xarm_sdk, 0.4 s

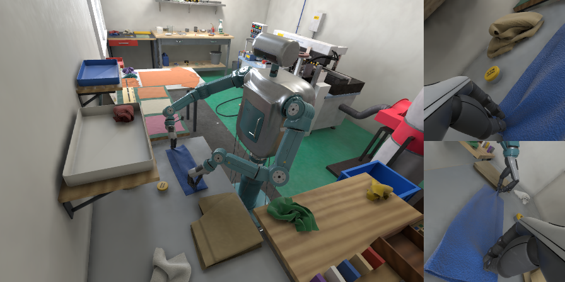R 540 -184 48, 0 5 -100, 17 98 5, 0, tips 14 41 125, 21 46 124, 5 53 127. L 511 150 46, 5 -1 -100, -99 14 -5, 0, tips 15 -38 125, 21 -52 126, 2 -49 125. Base. Camera 751 825 860, -34 -73 -59, -92 38 7
right.set_servo_cartesian([540.3, -184.1, 47.9, 177.0, -0.3, 170.4])
right.set_gripper_position(0)
right.move_thumb(14.3, 40.6, 124.8)
right.move_index(20.8, 46.2, 124.2)
right.move_middle(4.8, 53.0, 126.8)
left.set_servo_cartesian([511.2, 150.2, 46.1, -177.2, -0.3, -98.3])
left.set_gripper_position(0)
left.move_thumb(14.7, -38.4, 124.6)
left.move_index(21.0, -51.6, 125.9)
left.move_middle(1.8, -49.2, 124.9)
base.move(0.0, 0.0, 0.0)

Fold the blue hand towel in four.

right.set_servo_cartesian([547.1, -184.2, 37.7, 177.1, -0.1, 170.4])
right.move_thumb(19.0, 74.6, 107.5)
right.move_index(18.6, 27.4, 114.0)
right.move_middle(4.9, 39.9, 119.5)
left.set_servo_cartesian([517.0, 150.5, 36.8, -177.2, -0.3, -98.3])
left.move_thumb(19.7, -72.4, 107.6)
left.move_index(18.8, -27.9, 113.9)
left.move_middle(4.9, -39.8, 118.9)
